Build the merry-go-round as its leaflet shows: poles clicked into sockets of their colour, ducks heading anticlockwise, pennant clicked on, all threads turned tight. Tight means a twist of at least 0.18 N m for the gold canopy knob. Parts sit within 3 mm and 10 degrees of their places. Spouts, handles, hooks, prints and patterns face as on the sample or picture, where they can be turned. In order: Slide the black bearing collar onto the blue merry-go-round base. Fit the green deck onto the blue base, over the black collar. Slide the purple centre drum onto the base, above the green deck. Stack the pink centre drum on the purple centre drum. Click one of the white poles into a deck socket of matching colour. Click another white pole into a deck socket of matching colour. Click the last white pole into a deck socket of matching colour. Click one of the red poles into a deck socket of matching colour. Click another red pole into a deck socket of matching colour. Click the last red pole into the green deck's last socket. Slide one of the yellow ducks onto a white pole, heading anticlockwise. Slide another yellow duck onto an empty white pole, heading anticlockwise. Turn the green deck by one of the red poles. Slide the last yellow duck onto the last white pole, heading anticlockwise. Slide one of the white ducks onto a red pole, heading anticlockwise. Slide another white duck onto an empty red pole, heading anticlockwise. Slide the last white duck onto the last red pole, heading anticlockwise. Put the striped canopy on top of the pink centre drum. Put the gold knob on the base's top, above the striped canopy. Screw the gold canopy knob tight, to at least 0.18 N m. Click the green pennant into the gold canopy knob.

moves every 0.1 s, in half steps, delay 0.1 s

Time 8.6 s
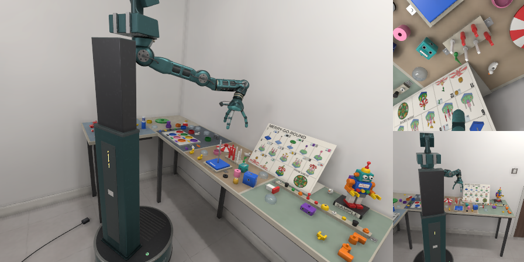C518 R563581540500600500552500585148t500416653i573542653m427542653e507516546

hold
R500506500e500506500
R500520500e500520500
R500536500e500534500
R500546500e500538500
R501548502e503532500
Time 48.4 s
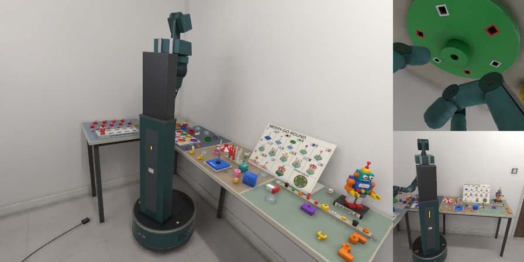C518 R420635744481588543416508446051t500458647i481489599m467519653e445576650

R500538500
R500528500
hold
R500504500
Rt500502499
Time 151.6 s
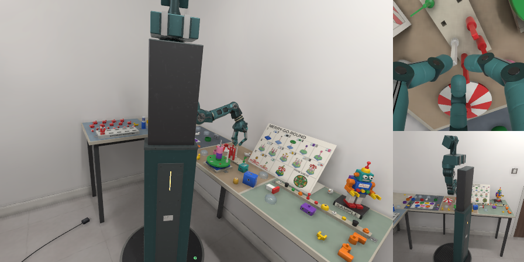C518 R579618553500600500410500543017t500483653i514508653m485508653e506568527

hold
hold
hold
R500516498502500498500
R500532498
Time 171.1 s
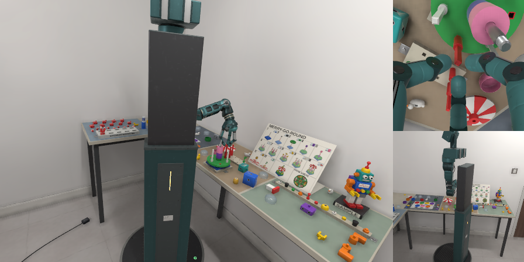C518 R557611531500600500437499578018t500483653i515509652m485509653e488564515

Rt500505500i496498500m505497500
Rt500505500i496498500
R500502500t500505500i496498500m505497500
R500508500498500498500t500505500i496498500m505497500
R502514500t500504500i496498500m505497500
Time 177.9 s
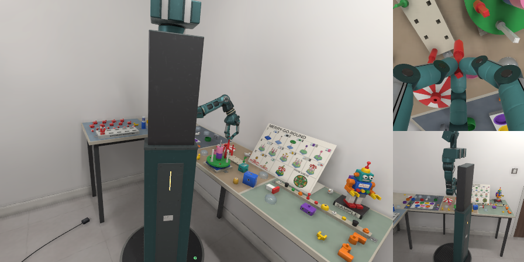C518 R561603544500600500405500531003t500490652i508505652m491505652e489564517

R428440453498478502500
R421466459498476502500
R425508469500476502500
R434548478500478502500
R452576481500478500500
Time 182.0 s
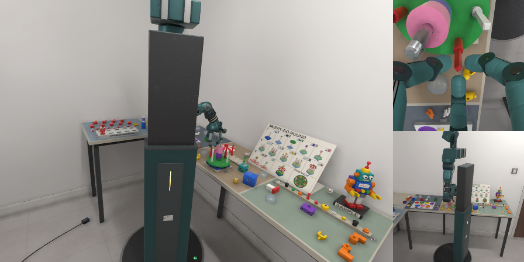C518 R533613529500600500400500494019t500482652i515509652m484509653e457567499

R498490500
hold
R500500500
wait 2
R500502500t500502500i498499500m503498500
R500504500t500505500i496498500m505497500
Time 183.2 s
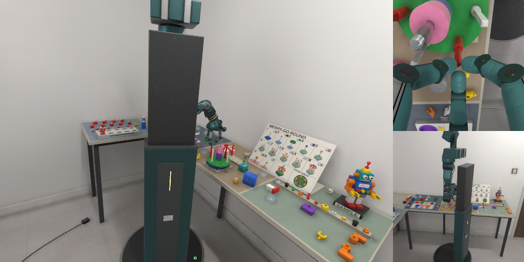C518 R533612529500600500400500494005t500489652i511506653m491505653e457567499

R500516500t500505500i495497500m504498500
R498518500t500505500i495497500
R496518502t500505497i492495495m508495495
R494522501
R494528499498500502500
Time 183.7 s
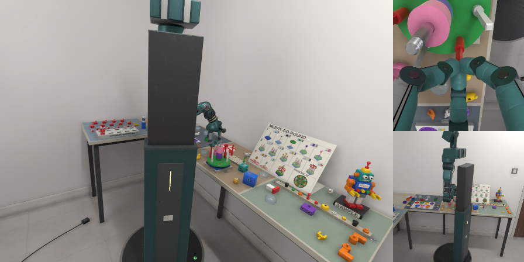C518 R533614530501600501400501494000t500493652i507504652m495503652e457567499

R494528499
R494528499
hold
R496528498
hold
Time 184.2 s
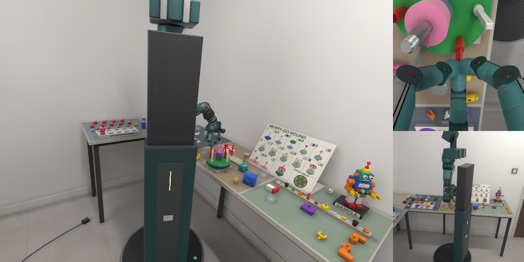C518 R532615530502600501400502494000t500493651i507504652m494503651e456567498

hold
R496530498
R496532498
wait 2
R500512496t500502500i497498499m503498499
R503496494t500501500i500500501m501500500
R504494496t500499500i501501500m499500500
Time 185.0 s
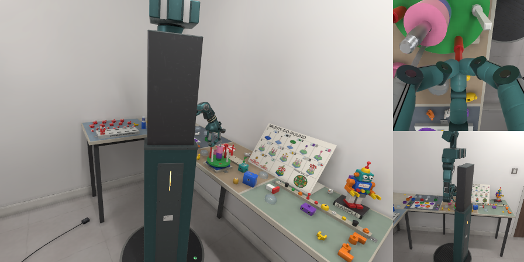C518 R532614530501600500400501494000t500493651i507504652m494504652e457567499

Rt500498499i502501499m499501499
Rt500497499i502501499m498501499
Rt500497500i503501500m497502500
Rt500493501i505503501m494504501
hold
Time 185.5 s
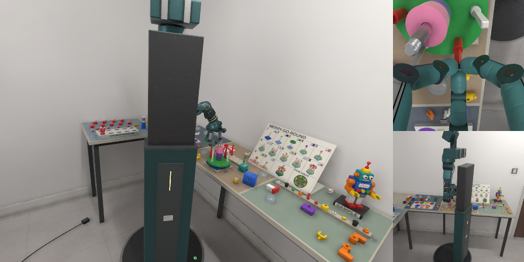C518 R533614529500600500400500494005t500490651i510506652m491505651e457567499

Rt500495501m495503501
hold
R500488500
R502468500
R511460507500504500500t500499500
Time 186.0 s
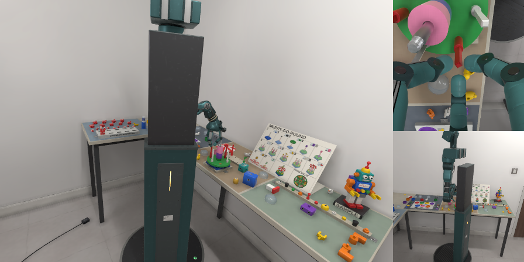C518 R533612529500600500400500494016t500484652i514508653m486508652e457567499

R526468521500510500500
R547482538500516500500
R567498552500522500500
R577510559500526502500
R581518562500528500500
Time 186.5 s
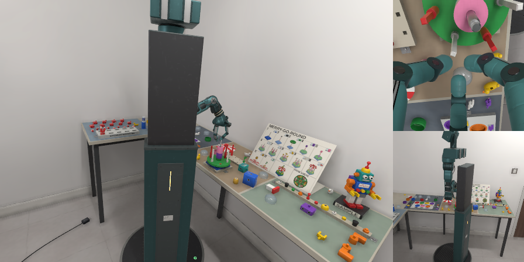C518 R545607538500600500400500508017t500483652i514508653m485508652e470568506

R580526564500528500500
R578530564500528498500
R575532559500526498500
R569532553500524498500
R556528543502520498500
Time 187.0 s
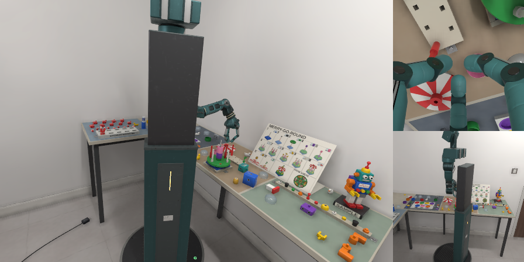C518 R566614555500600500406500533017t500483652i514508653m485508652e493561522

R539522532502514500500
R522514518500508500500
hold
hold
R498500498
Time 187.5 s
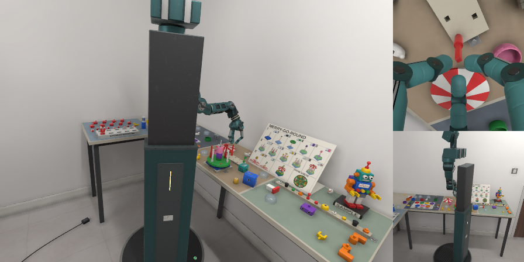C518 R574618561500600500409500542017t500483652i514508653m485508652e504554531

hold
R500510498
R500526498
R500534500500498500500
R500530500
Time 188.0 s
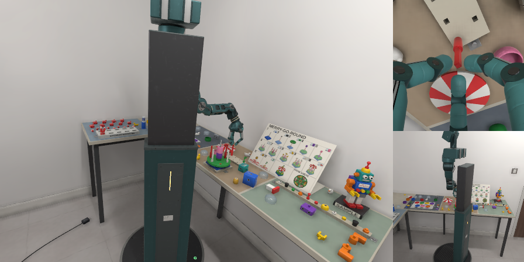C518 R574622561500600500409500542017t500483652i514508653m485508652e504554531

R500520500
hold
hold
hold
R500502500t500504500i495497500m504498500
hold
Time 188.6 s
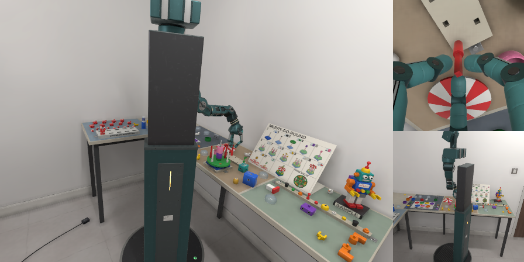C518 R574625561500600500409500541016t500483652i514508653m485508652e505553531

R500502500t500504500m504498500
Rt500504500i495497499m504498500
Rt500504500i495497500m504498500
Rt500501500i499499500m501500500
Rt500503498i495497497m506497497
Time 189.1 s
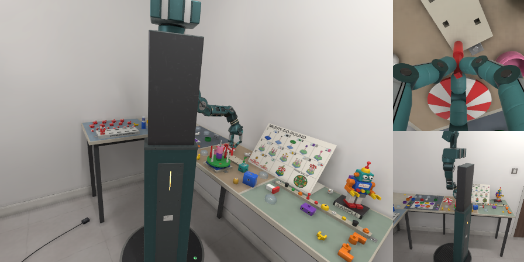C518 R574626561500600500409500541006t500488653i509505653m490506653e505553531

R500498500t500507496i490494493m511494493
R500480500t500510494i486492490m514492491
R498458496500502500500i487493492
R492440481500506500500i489493493m512493492
R483430464500512500500
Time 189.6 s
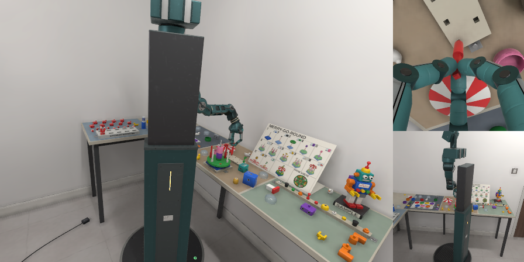C518 R574620560500600500409500542003t500489652i506504651m491505652e503555529

R475424447500520500500
R470420433500524500500
R469422423500526502500
R467426419498526502500
R464434414498526502500
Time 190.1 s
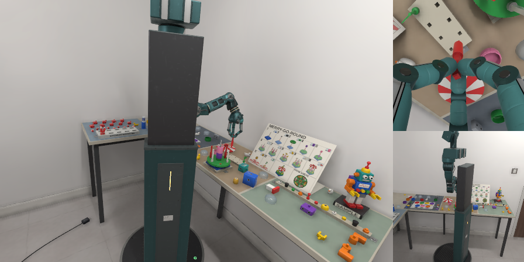C518 R567601546501600501418500557003t500489651i506504651m491505652e498559522

R460444412500526502500
R455464405500524502500
R449488403498522502500
R450524413498520502500
R456554432498518500500m512492492
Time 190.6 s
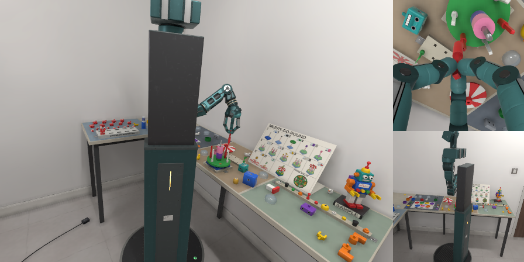C518 R556589521500600501433500574003t500489651i506504651m491505652e490564513

R466576455498514500500m512492492
R474586474498512500500i490494493m512492492
R481574486500510500500m512492492
R488550495500506500500m511492492
R494526497m511491493
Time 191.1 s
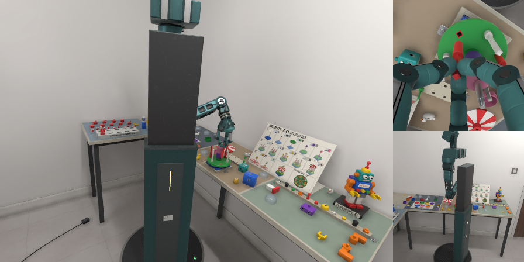C518 R546608510500600500444500583003t500489651i507504651m491505652e475567506

Rm511491493
Rm511491493
Ri490494494m512491492
R500502500m512491492
R500512502500494496500m511491492
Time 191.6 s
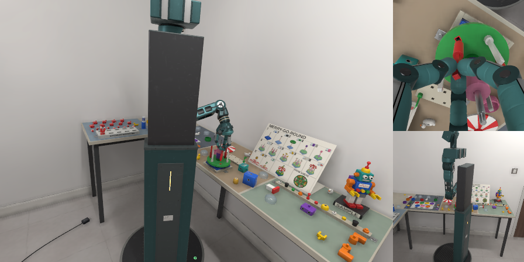C518 R546611509500600500444500583003t500489651i506504651m491505652e474567506

R498524502503490492500m511491492
R498524502m511491493
R498520500500498498500t500510495m511491493
R500516500m511491493
R502514500m511490492
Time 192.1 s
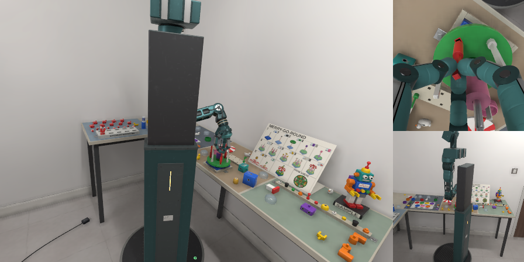C518 R546615510504600501440501580003t500489651i507504651m491505652e471568505

R502510500500500498500m511490492
Rm511490492
Rm511490492
Rm511490492
Rt500507497i493495496m508492495
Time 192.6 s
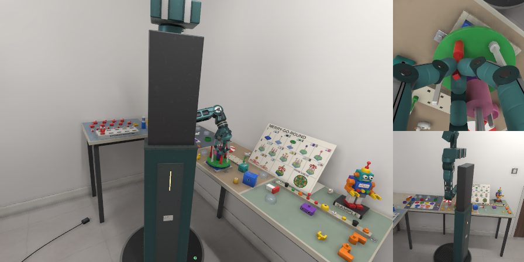C518 R546618510505600501440502580003t500489651i507504651m491505651e470568505

Rt500502499i497498499m503497499
R500502500t500499500i501500500m499500500
Rt500499500m499501500
Rt500498499i502501499m498501499
Rt500498499
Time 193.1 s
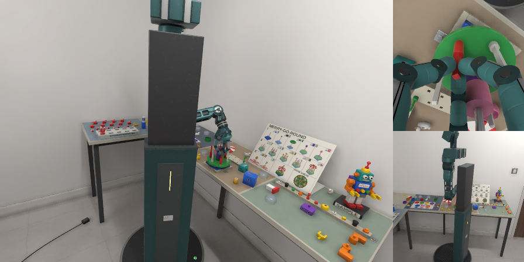C518 R546618510505600501440502580006t500487652i508505652m489506652e470568505

R500498500500500502500t500495500i506503500m496502500
R502486500500500504500i507504501
R502474500500500504500t500497501m497502501
R502470500497500506500
R502472498497500506500
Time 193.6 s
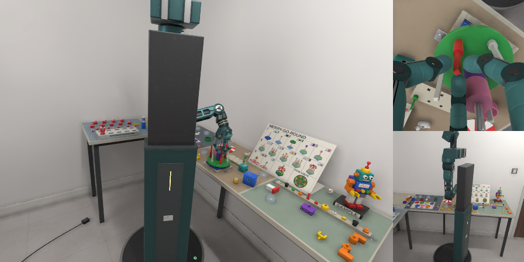C518 R546615510502600501440501580017t500482652i514508652m486508652e472568505

R502482500500500504500m499501500
R502494500
hold
hold
R500502500t500502500i498499500m502499500
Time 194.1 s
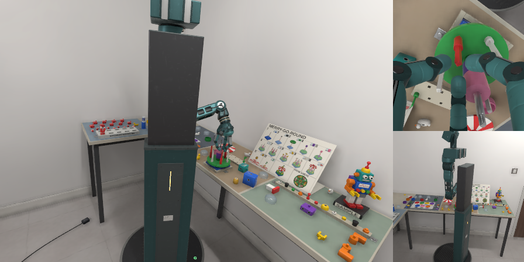C518 R547611510499600500440500580019t500482652i515509652m484509652e474567506

R500504500t500504500i496498500m504498500
Rt500504500
Rt500504500i496498500m504498500
Rt500504500i496498500m504498500
R498502500t500504500i496498500m504498500
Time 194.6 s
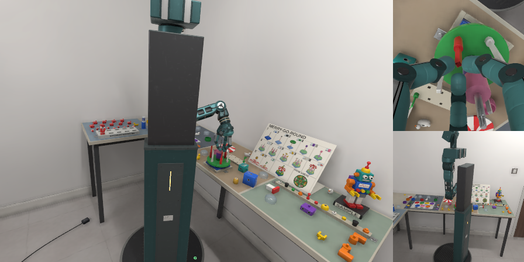C518 R547612510499600500440500580010t500487652i511507652m488507652e474567506

R498508500t500504500i496498500m504498500
R500516500t500504500i496498500m504498500
R500518500500500498500t500504500i496498500m504498500
R500518498t500501500i499499500m501499500
R498520496t500505497i493496495m507496495
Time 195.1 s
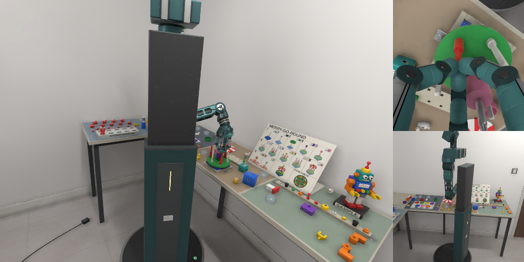C518 R547614509501600500440501580001t500491653i507504653m492504653e473567506

R498524496
R496526498m507496496
R496526500
R496526500
hold
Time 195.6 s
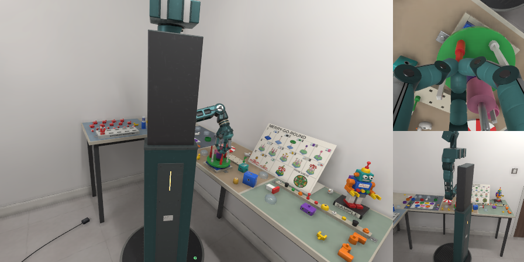C518 R547615509502600500440501580001t500491652i507504652m492505651e473567505

hold
R496528500
R496532500
hold
hold
Rt500508496m511493494
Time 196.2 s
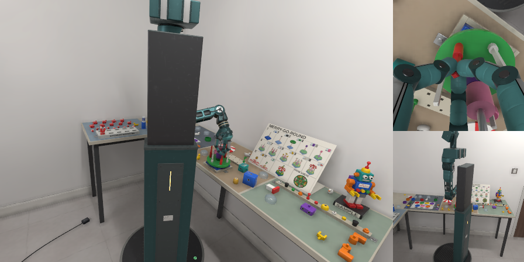C518 R547618509501600500440500580001t500490652i504503650m490506652e472568505

Rt500509496i495497498m512493494
Rt500507497i496498498m510494495
R500500504t500502499i499499499m503498498
R499492508t500499500i501500500m499500500
Rt500499500i501501500m499501500
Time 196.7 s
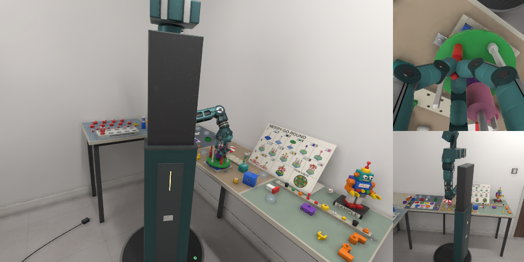C518 R546618509501600500440500580002t500489653i505503650m490506653e473568505

Rt500498500i502501500m499501500
Rt500498500i503501500m498501500
Rt500495499i506503500m496502499
Ri506504501
Rt500497500i506503502m498501500
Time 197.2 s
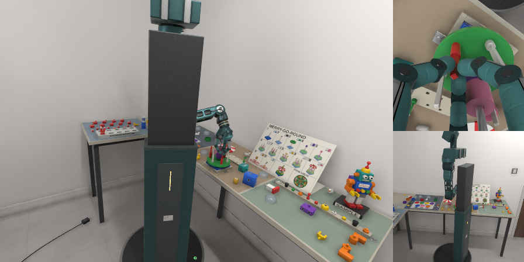C518 R546617510500600500440500580011t500485652i509505650m487508652e473568505

Ri504502502
Ri503502501
R500492500
R500478500
R500470500
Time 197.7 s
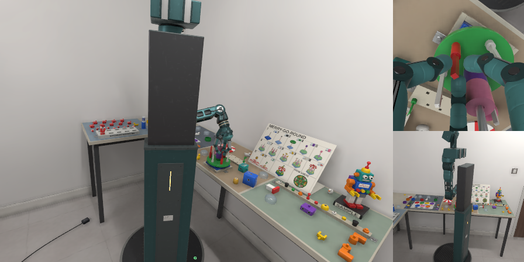C518 R547616510500600500440500580017t500483653i514508652m485509653e473568505

R500470500
R500478500
hold
hold
hold
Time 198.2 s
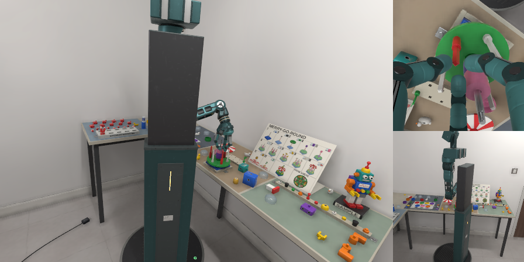C518 R547610510501600500440500580017t500483653i515508652m485509653e474567506

R500502500t500506500i496498501m505497500
R500504500
Rt500506500i496498500m505497500
Rt500506500i494497500m505497500
Rt500506500i495497500m505497500
R500502500t500506500i495497500m505497500
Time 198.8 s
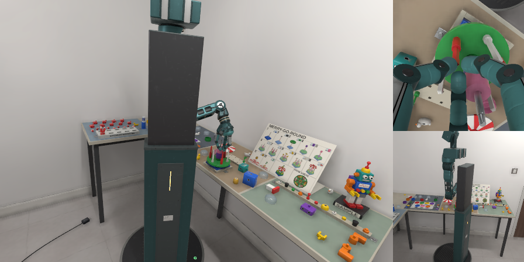C518 R547611510500600500440500580003t500491653i509505653m491505653e474567506

R498512500t500505497i493496496m507496496
R498522500500500502500t500506497i493496496m507496496
R500522500t500506497
R500518498t500509496i490494494m510494494
R498522498t500508497i491495495m509495495
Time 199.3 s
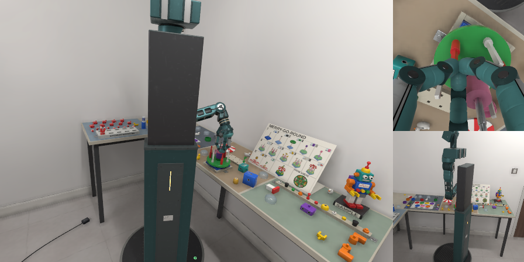C518 R547614509500600500440500580000t500493653i507504653m493504653e474567506

R498526498t500508497i490494495m510494495
R498528498t500509496i489494494m512493494
R498530498i488493493m513493493
R498532500t500510495i487492492m514492492
Rt500511495i486492491m515491491
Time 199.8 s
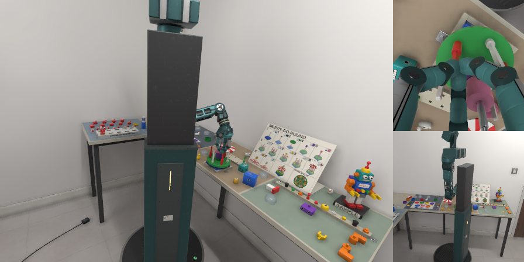C518 R547614509502600500440501580000t500494652i507504653m493504653e473567505

R496530500t500512494i485491490m516491490
Ri484491489m517490489
R496528500t500513493
R496512504t500507496i489494493m512493492
R495496508t500497499i500500498m501499497
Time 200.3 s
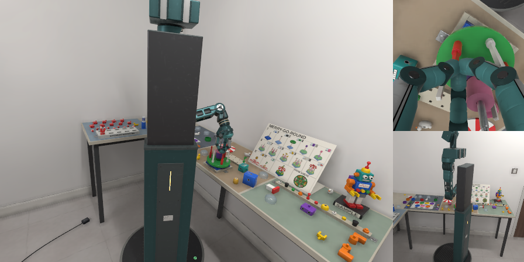C518 R547614509501600500440500580000t500494652i506504653m493504653e473568505

R497494506t500490500i507504499m494504499
R500496504t500490500i508504500m492505500
Rt500492501
hold
hold
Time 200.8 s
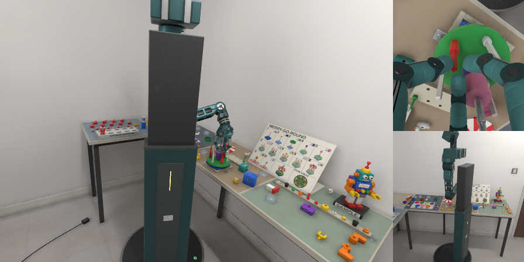C518 R546613510499600500440500580016t500483652i514508652m486508652e474568506

hold
hold
hold
R500474500t500495500i505503500m495503500
R500446502500502500500t500489500i510506500m491505500
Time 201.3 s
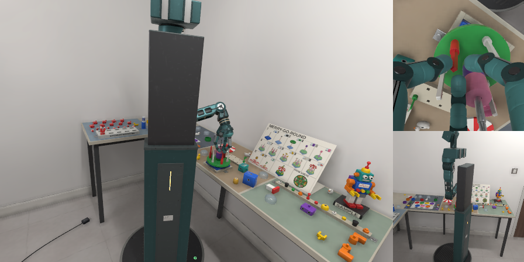C518 R546613510499600500440499580017t500483653i514508653m485509652e474567506

R499424508500506500500t500485500i513507500m487507500
R494418518502508500500t500489500
R474440538504502502500
R451474556504496502500
R433512572506492503500
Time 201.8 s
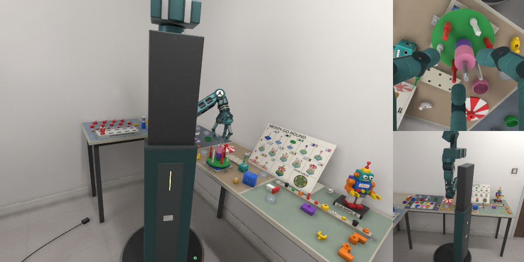C518 R543595516499600502442498582047t500468653i527516653m472516652e478567508

R422538581506490503500
R422556579506486503500
R429566574508480503500
R440578567508474505500
R448590557508472505500
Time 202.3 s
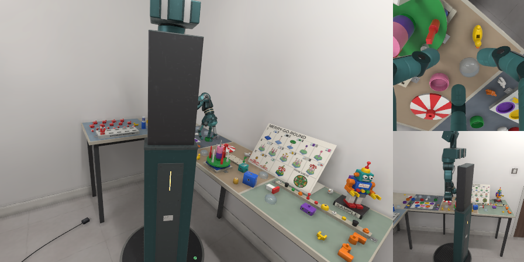C518 R523608537497600506432494573048t500468653i528516653m472516652e467568504

R460598542506472503500
R472598525506474503500
R485580513504480502500
R492558503502488500500
R498530500
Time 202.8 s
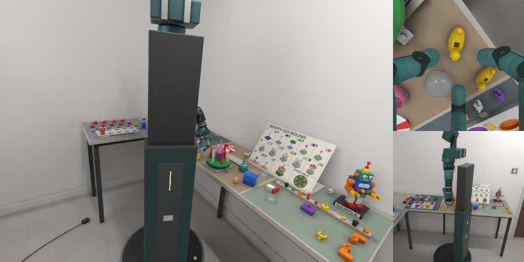C518 R515631545493599508417490555048t500468653i528516653m472516652e462568499

hold
R500500500
hold
R500502500
R500514502500504500500
R500528504502510500500
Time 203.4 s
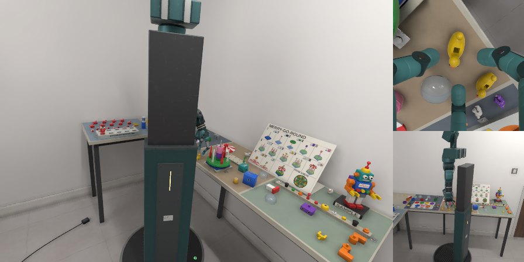C518 R515635545493599509417490556048t500468653i528516653m472516652e462568499

R500536504502508500500
R500540500
R500534500
R500524500
R500512500
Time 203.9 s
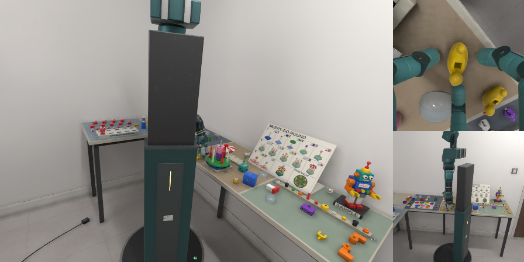C518 R515643545493599510420489558048t500468653i528516653m472516652e463568500

hold
hold
R498504500t500505500i495497500m505497500
Rt500511500i490494500m510494500
Rt500511500i490494500m510494500
R498504500t500502499i495497498m504498498
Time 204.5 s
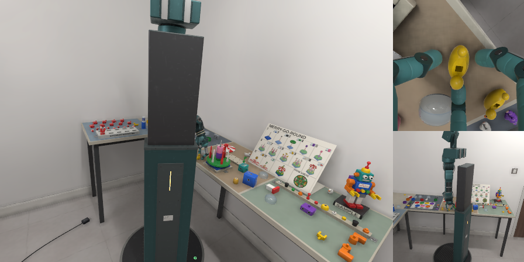C518 R515644545494599509419490558039t500473652i524514653m476514653e464568501

Rt500506498i491495496m509495496
Rt500510496i486492493m513492493
Ri488493495
Rm510494496
Rm504497499
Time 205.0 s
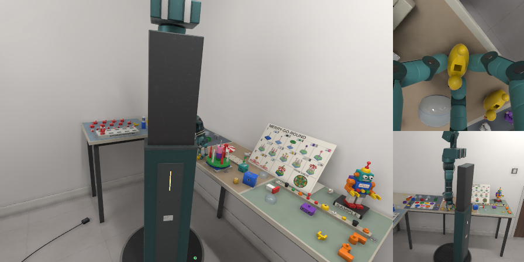C518 R515644545494599510419489558019t500479651i516509651m487507649e464568501

R500498502i490493495
R500478502i490493495m504497498
R504452502i492494497m502498499
R516428501500498500500t500507497i495495497m500499499
R532410501500496500500t500508497i494494497m501498499
